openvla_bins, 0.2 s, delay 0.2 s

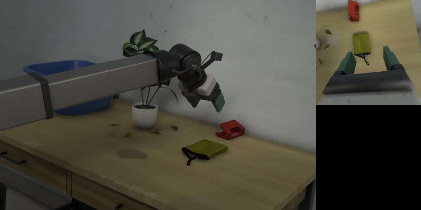R 143 -7 1289, 41 60 69, 78 16 -60, 72. Camera 539, 4 -96 -28

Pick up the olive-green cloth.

127 143 150 127 128 135 195
